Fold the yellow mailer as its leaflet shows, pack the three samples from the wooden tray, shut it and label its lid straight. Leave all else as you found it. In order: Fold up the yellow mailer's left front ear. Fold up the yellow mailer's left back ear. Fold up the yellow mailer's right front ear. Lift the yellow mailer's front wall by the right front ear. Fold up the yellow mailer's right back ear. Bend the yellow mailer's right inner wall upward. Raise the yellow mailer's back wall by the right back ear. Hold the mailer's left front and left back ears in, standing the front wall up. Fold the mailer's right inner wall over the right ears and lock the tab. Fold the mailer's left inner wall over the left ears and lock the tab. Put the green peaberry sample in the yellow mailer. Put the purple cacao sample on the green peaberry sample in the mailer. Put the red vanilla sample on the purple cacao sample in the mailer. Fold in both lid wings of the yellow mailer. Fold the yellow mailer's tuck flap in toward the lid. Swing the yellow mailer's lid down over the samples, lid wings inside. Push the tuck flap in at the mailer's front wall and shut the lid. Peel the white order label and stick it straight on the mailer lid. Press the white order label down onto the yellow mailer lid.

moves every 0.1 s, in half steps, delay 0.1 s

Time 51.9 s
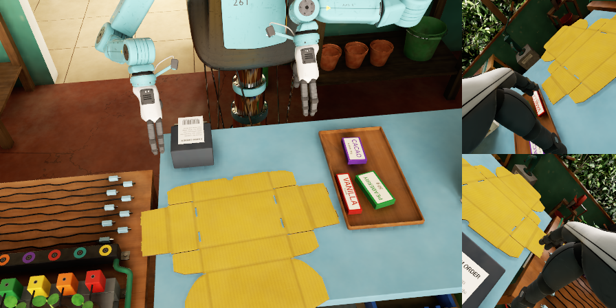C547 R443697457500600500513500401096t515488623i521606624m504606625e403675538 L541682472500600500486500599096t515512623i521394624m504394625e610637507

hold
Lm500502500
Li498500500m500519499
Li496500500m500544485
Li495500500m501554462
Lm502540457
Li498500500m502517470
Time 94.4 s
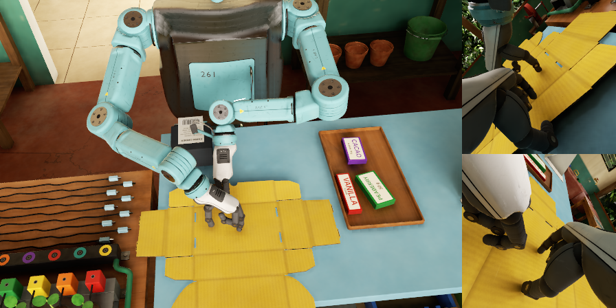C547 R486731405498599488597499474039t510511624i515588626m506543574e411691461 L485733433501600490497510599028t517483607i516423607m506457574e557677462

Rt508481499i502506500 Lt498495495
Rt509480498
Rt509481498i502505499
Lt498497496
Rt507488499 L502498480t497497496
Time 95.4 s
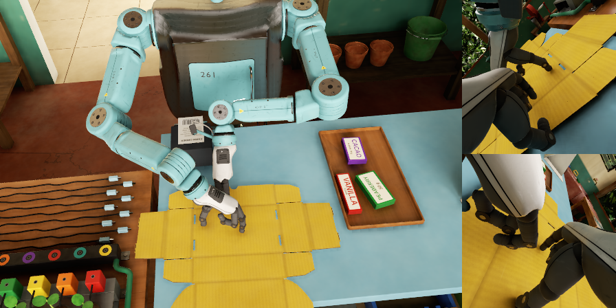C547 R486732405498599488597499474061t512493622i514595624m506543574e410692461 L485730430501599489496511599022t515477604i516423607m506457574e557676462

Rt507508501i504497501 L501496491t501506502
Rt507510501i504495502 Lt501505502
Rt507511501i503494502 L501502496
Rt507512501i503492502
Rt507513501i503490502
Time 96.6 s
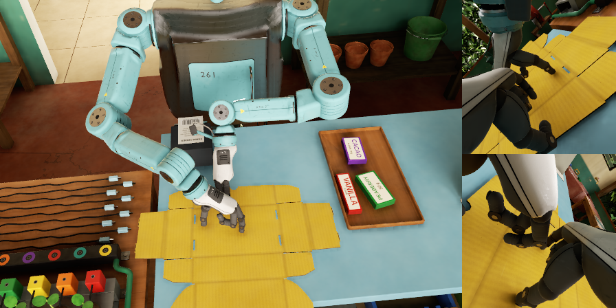C547 R485732405497599488597500474057t513498624i515596624m506543574e410691461 L485729429501599489496511599028t516483607i516423607m506457574e557676462

Rt508518500i503481501
hold
R494548505t506516500i502484502 L521486505502510501500
R494536505t506515500 L552460520502526501500e582464512
R494526505 L575448522500536500500e613452527
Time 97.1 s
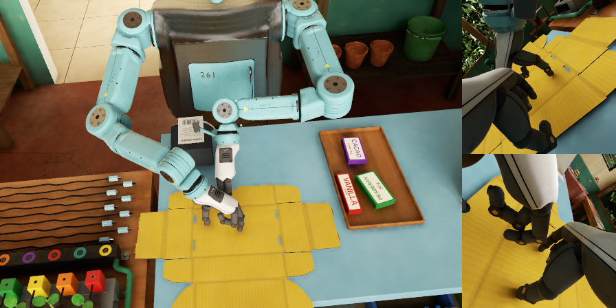C547 R485731405498599489597499474047t516504624i516590626m506543574e410691461 L490725431499599489505511599028t516483607i516423607m506457574e565672463

R494514505 L578452514500540500500e619454540
R494504505i502488500 L574462503500540500500
R495492504t501504501 L571472494503540500500
R492480504504506501500t499495501i501496500 L570476488503540500500
R490472510506512499500t496489501i499506500 L571476487500540500500
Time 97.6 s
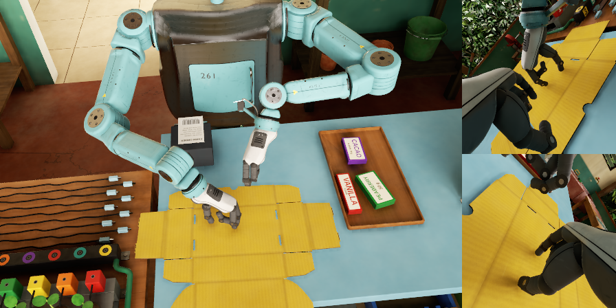C547 R484729406498600491596500473031t519514625i518578626m506543574e409691461 L509716432496599491540510591028t516483607i516423607m506457574e593663476

R487474515506516499500t496489499i498511499 L571476490500540500500
R483476517507518497500t497493499i498510499e472490505 L571476490500540500500
R483476517507518497500i498507499 L571482487500540500500
R484478518507518497500i499503500 L572486485500540500500
R486478517507518497500 L563516484500532500500
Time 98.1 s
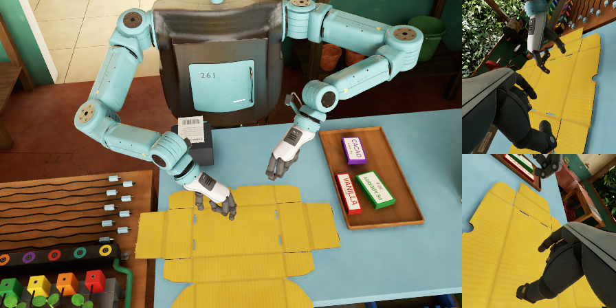C547 R480722411499600497591500458048t515503624i515590625m506543574e402689462 L528710429493599492570511571028t516483607i516423607m506457574e607658492

R486478517507518497500 L552562483500522500500e510520514
R489484512504514498500 L534570487501512498500
R494494505 L515536493
hold
L500502500
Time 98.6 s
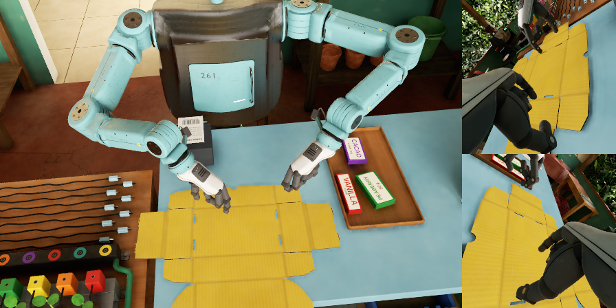C547 R478718414500600499586500450049t515503624i515591626m506543574e399688463 L536719426492599493577511563028t516483607i516423607m506457574e609662494

L500502500
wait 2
L499500502
L498498503
L498498503
hold
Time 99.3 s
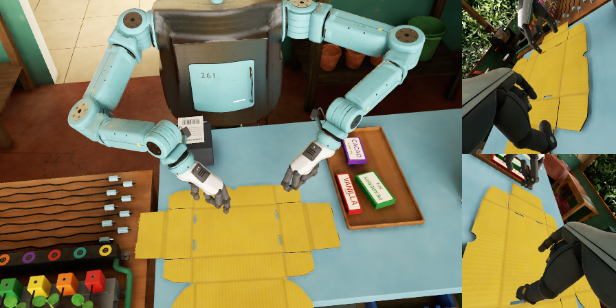C547 R478719414500600500586500450049t515503624i515591626m506543574e399688463 L535719426492599493577510563028t516483607i516423607m506457574e609662494

hold
hold
R500506500e504512501 L500508500e502524501
R500522500e510540500 L500522500502500501500e502570504
R501538498503500500500e513566499 L500538500e502606504
R501544498e512574497 L501544498e500614503
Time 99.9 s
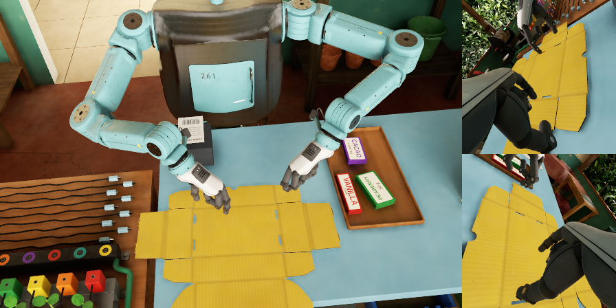C547 R478722414500600500586500450049t515503624i515591626m506543574e400696463 L535722427492599494577510563028t516483607i516423607m506457574e609674494

R500534500500500500500e511566495 L501536498e498602503
R499516502e510546500 Le493578503
Re509520501 L500500500498500499500e492544504
hold
hold
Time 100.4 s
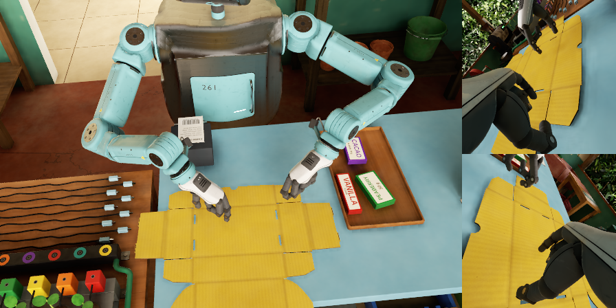C547 R478727414500600500586500450049t515503624i515591626m506543574e403705463 L535728427492599494577510564028t516483607i516423607m506457574e608691495

hold
L500502500
R500504500 L500506500
R499520502 L502522501
R499538502 L502538501499500502500
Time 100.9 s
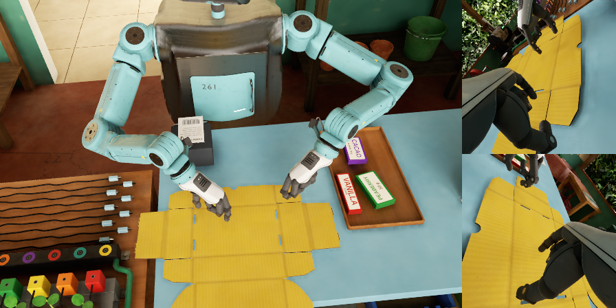C547 R478728414500600500586500450049t515503624i515591626m506543574e402706464 L535729427492599494577510563028t516483607i516423607m506457574e608692495

R500546500 L500540500
R500540500 L496530499
R497542500500500503500 L482518497
R496544502i501502500 L471508496
Rt500502501i501503500 L472506497
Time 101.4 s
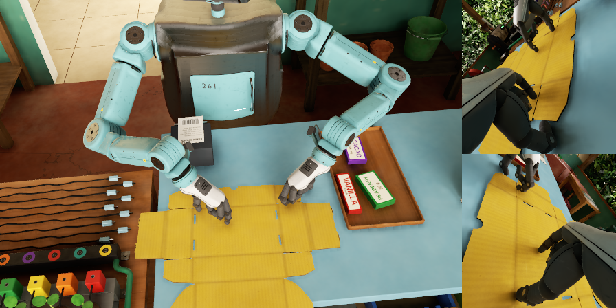C547 R479731414500600498586499450050t515501624i515589625m506543574e403707464 L534736427492599493576511564029t515484607i516423607m506457574e607695495

Rt500503501 L473504496t503499500
L478502497t505497499
Rt501504501i502505500 L481496496t507496499
Rt501505501 L481488496t508495498
Ri502506500 L481480496t509494497
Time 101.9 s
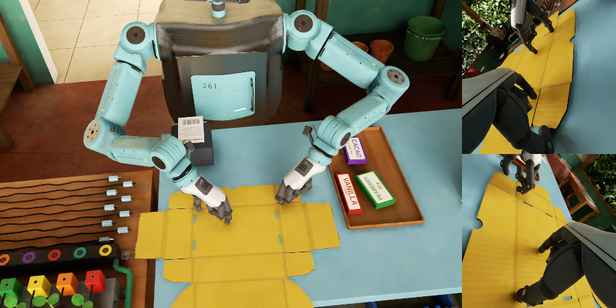C547 R479731413500600498586499449050t514500624i514588625m506543574e402708465 L532735427493600493577510563032t512487609i516423607m506457574e606695494

Rt502506501i502507500 L482472494t508493496
Rt503507501i502508499 L476470495t508492496
L471470496t507493496
Rt504508501i502509499 L466474496t507493495
Rt506510501i502507500 L465480494
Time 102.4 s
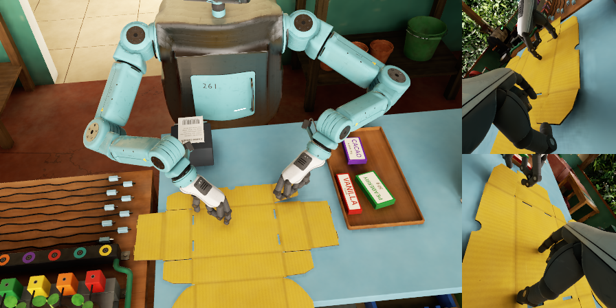C547 R478731413500600498586499449052t512499624i515590625m506543574e402708464 L530727427492599493577510563029t516484607i516423607m506457574e605692492

L460486494t505495497
R499542502t507510501i502507500 L459494495
Rt507510501 L470500494
Rt508510501 L505506489t501502500
Rt508510501i501504500 L535506486
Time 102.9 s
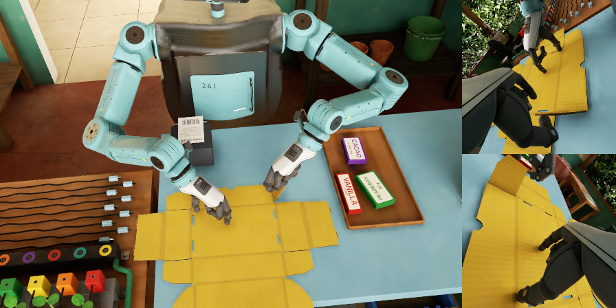C547 R478731414500600498586500450052t513501624i516593625m506543574e402707464 L524721427492599493577511563022t521477604i516423607m506457574e602691488

Rt508511501 L531502488t500505501
Ri500503500 L515498493t497505502
Ri500502500 Lt496504502
Rt508512501i499502500 Lt496502501
Ri499501499
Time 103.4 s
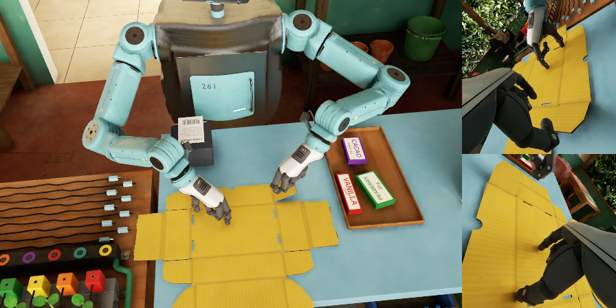C547 R478731413500600498587499450052t514501624i516593626m506543574e402707464 L529721426491599493577511563028t518483607i516423607m506457574e604691490

hold
Ri499500500 L502504494
Rt509514501 L503504492
L503504492
Rt510515501i499499500
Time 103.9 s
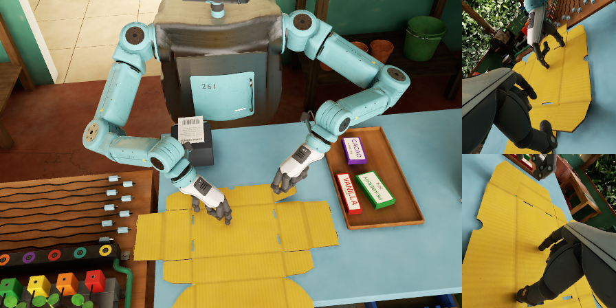C547 R478731413500600498587500451052t513501624i516593625m506543574e402707464 L529721425492599493577511563028t516483607i516423607m506457574e604691490

hold
L501504496
Rt511516501i499498500
Ri499498501 L502508497
Rt511517501 L508520499
Ri498497501 L516532502500498500500
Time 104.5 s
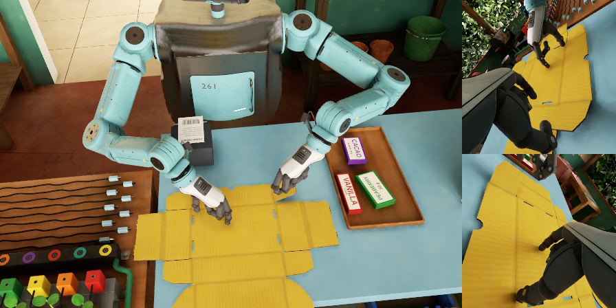C547 R478731413500600498587500451052t514501624i515592625m506543574e402707464 L529722425491599493577511563028t516483607i516423607m506457574e605691490

Ri499497500 L520538502500496500500
Rt510515500 L518540503
L508550499500498500500
Rt508512500 L493552495
Rt506510500 L472534495
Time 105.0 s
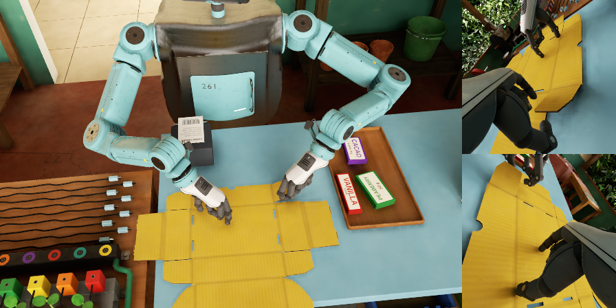C547 R478731414499600499587500451044t518508625i515591625m506543574e403707464 L533733426492599492575511565028t516483607i516423607m506457574e606695495

Rt505508500i500497500 L459508495
Rt504506501 L462476495498498503500e488496479
Rt503504501 L470454494494496508500
Rt503503501 L466448493493494510500
Rt502503501 L456456493490494510500
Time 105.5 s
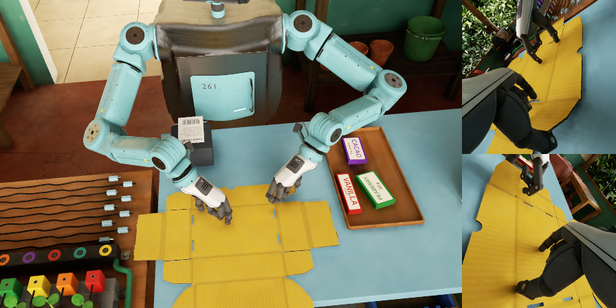C547 R479731414499600499587501450043t519508625i514591625m506543574e403707464 L524728426488599489573516566028t516483607i516423607m506457574e603695490

Rt502502501 L446468493489494512500
Rt501501501 L440484494490494510500
Rt501500500i501498501 L437500492494496508500
Rt500499500 L441512493497498505500
Rt500498500 L465512494
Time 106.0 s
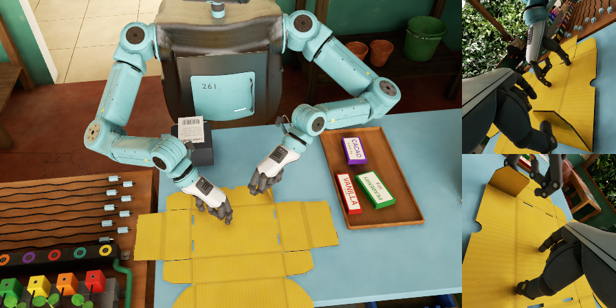C547 R479731413499600499586500450044t518508625i514590625m506543574e403707464 L509723425481596481568527568028t516483607i516423607m506457574e595700484

Rt499497500 L495504497
Rt499496500 L536488498
Rt499495500i502500500 L564472499
Rt499495500 L572450500
Rt499494500 L557440499
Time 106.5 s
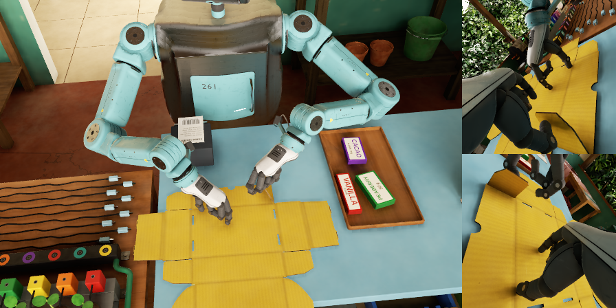C547 R479731413500600499586500449044t518507625i515589626m506543574e403707464 L515719425480596480568528568028t516483607i516423607m506457574e602696489

Rt499493500i502501501 L530460499
Ri502501500
Rt499492499i502502500
Rt499491499 L499502494
Rt499490499
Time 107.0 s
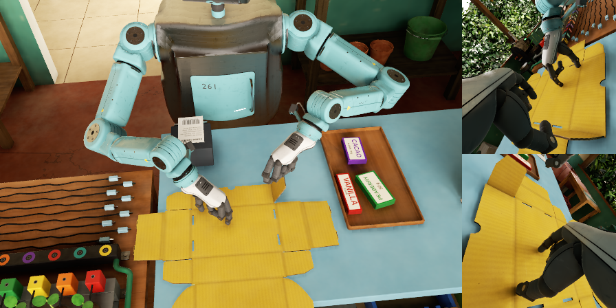C547 R479731413500600499586500449045t518506624i515589625m506543574e403707464 L521712425480596481568528568028t516483607i516423607m506457574e604692490

Rt500489500i502503500
Ri501503500 L514522498505502496500
Rt500488500i501503500 L536550498511504488500
Rt500488499 L528564498511504488500
Rt500487499 L493560495507502493500
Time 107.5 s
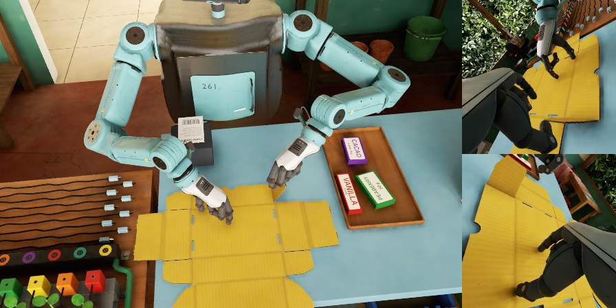C547 R479731413499600499586500449046t518506625i516590625m506543574e403707464 L526720426485598486571520568028t516483607i516423607m506457574e605693492

Rt500487498i501503500 L459536495500500500500e480518480
Ri500503500 L441504493494498505500
Rt499486498i500504500 L436490494491496509500
Rt501486499 L433496494491496509500
L433512494495496507500
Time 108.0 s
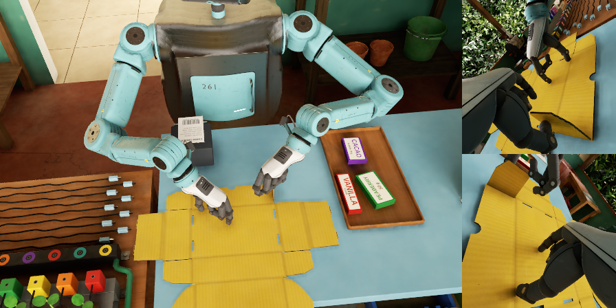C547 R479731413500600499586499450047t517505624i515590626m506543574e403707464 L512723425482597482569526568028t516483607i516423607m506457574e598699486

L439528493498498503500
Rt500487498 L449544493
Rt500489498 L459556495
L473548496
Ri500500499
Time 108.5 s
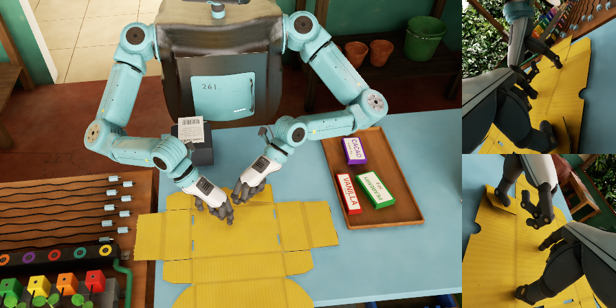C547 R479731414500600499586500450050t517503624i515593625m506543574e403707464 L500732424480596480568528568028t515483607i516423607m506457574e589706482

Rt501490499i500499500 L507496497t501501500
Rt501491499 L524464497
Rt501492499 L553440498
Rt501493499i500498500 L580442501
Rt502493499 L585446502
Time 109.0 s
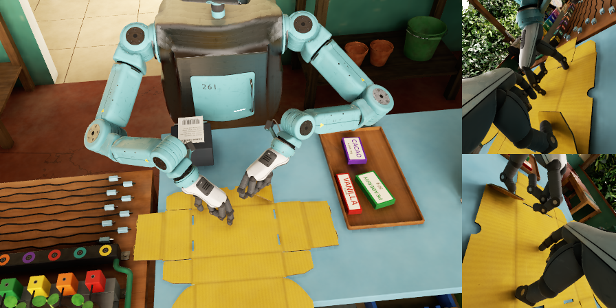C547 R479731414500600499586500450051t517503623i515593625m506543574e403708464 L510722425481596480568528568029t516484607i516423607m506457574e597700486

Rt502495499i500497500 L573436501e553444533
Rt503496500i500496501 L546446501
Rt503498500 L520474497
Rt503498500 L503498495
Rt503499500i500494501
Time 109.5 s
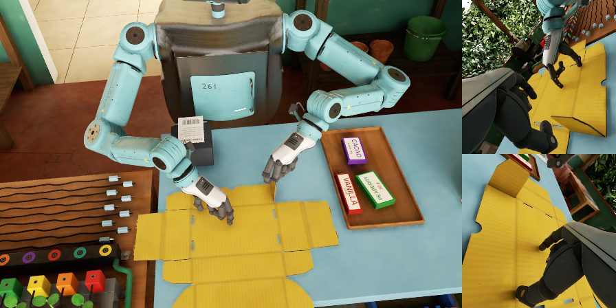C547 R479731414500600499587499450051t517503623i515594625m506543574e403708464 L521712425480596480568528568029t516484607i516423607m506457574e605692490

Rt503500500
Rt503501501i500492501
Ri499492501
Rt502502501i499491501 L498504496
Ri500491500
Ri500491500
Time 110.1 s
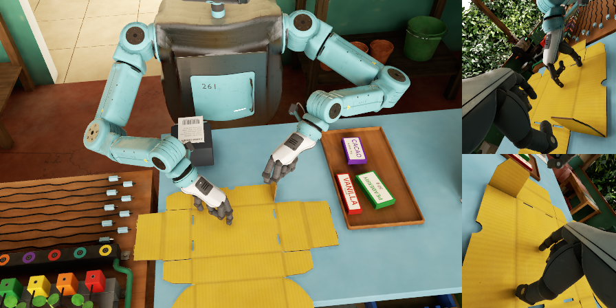C547 R479731414500600499587499450048t517505623i515593625m506543574e403707464 L521712425480596480568528568029t516484607i516423607m506457574e604692490

Ri500491500 L498502496
Ri500491501 L498502496
Ri500490501
R493536500 L505504486501502498500
R495512494503498500500 L524506453506504495500
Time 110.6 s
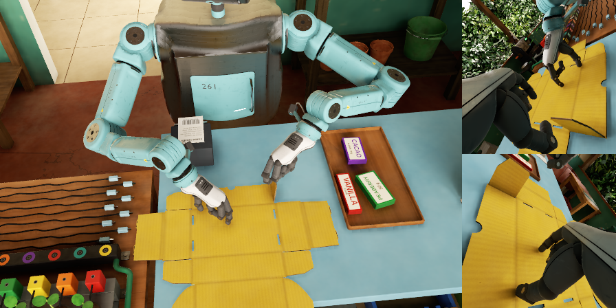C547 R479731414500600499587499450046t518505623i514589625m506543574e403708464 L521712424481596480568527568029t516484607i516423607m506457574e604692490

R496492482502492501500t501500501i501494501 L543508420513506489500
R503488455502480501500 L550508403514506488500
R510490434500468500500t497498501i500501501 L548508402512508487500
R513496423500462500500i500506499 L538508399508506489500
R512500425500462500500t497499500i500506499 L527510394506504492500
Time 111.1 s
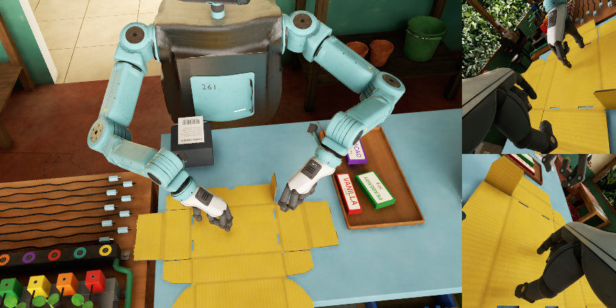C547 R480730401500600500595500469046t517503625i515586626m506543574e412700458 L533714401490599492574513566029t516484607i516423607m506457574e594688477

R510508434500466500500 L513514392
R507520449497474500500i500502500 L504524397
R503536472497486500500 L505548420
R499542492 L510572445
R494542498 L513582468
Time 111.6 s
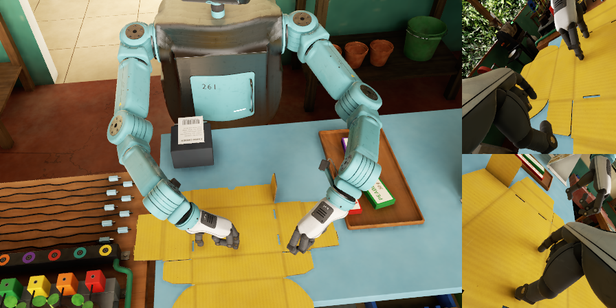C547 R482731391501600499599499489050t517501624i515589625m506543574e426691453 L535723379491599493575511565029t516484607i516423607m506457574e574686464

R494542498t498502500i500502500 L511580481
Ri500503500 L508562489
Rt497503501i500504500 L499544494
Rt497504501 L485524494
Rt496505501i499505500 L473510493
